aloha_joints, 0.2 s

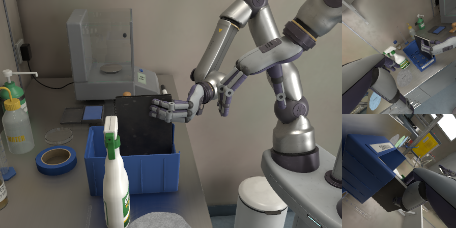R joints 11 11 135 138 57 87, 523 -196 179, 97 -23 10, 24 97 -8, 6, tips 17 39 137, 23 63 139, 6 61 138, -12 59 134. L joints -48 6 93 -31 63 31, 407 65 298, 0 0 -100, -93 36 0, 106, tips 17 12 136, 28 -115 137, 6 -116 138, -18 -116 134. Camera 840 607 643, -36 -80 -48, -91 41 1
[-0.840, 0.107, 1.626, -0.545, 1.101, 0.535, 1.00, 0.017, 0.012, 0.136, 0.028, -0.115, 0.137, 0.006, -0.116, 0.138, -0.018, -0.116, 0.134, 0.198, 0.193, 2.362, 2.412, 0.995, 1.510, 0.06, 0.017, 0.039, 0.137, 0.023, 0.063, 0.139, 0.006, 0.061, 0.138, -0.012, 0.059, 0.134]

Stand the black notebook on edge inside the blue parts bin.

[-0.840, 0.108, 1.625, -0.545, 1.101, 0.534, 1.00, 0.017, 0.012, 0.136, 0.028, -0.115, 0.137, 0.005, -0.116, 0.138, -0.018, -0.116, 0.134, 0.216, 0.213, 2.376, 2.414, 1.039, 1.501, 0.00, 0.012, 0.076, 0.118, 0.022, 0.035, 0.126, 0.005, 0.054, 0.134, -0.011, 0.049, 0.130]
